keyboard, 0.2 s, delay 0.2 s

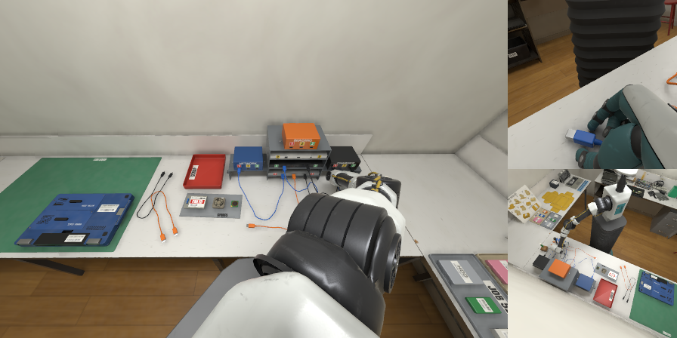R 417 734 292, 37 78 -52, -81 0 -58, 15, tips 15 26 125, 15 67 126, 7 44 74, -10 40 66, -22 39 59. Base. Head -50 48. Camera 748, 0 75 67, 100 0 0

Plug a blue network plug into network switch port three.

> x13 thumb 0 3 0 index 1 -4 0
